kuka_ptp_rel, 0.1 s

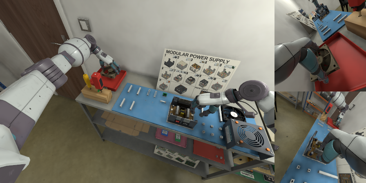R joints 49 60 -46 112 93 -64 -44, 556 -215 957, 0 6 -100, 18 98 6, 9, tips 22 37 153, 23 79 155, 8 55 93. L joints 78 36 -57 33 105 -86 -108, 831 420 910, 13 -6 -99, 8 100 -5, 119, tips 21 13 152, 30 -127 154, 6 -126 155. Torso joints 541. Base. Head 14 48. Camera 141 20 1517, 64 16 -75, 25 -97 0

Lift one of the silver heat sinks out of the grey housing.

R: PTP_REL {A1 0.06, A2 -0.67, A3 -0.37, A4 0.24, A5 -1.07, A6 0.21, A7 0.93}
R: GRIP(9.4)
L: PTP_REL {A1 -0.18, A2 -0.44, A3 0.12, A4 -0.88, A5 -0.14, A6 0.14, A7 -0.65}
L: GRIP(104.1)
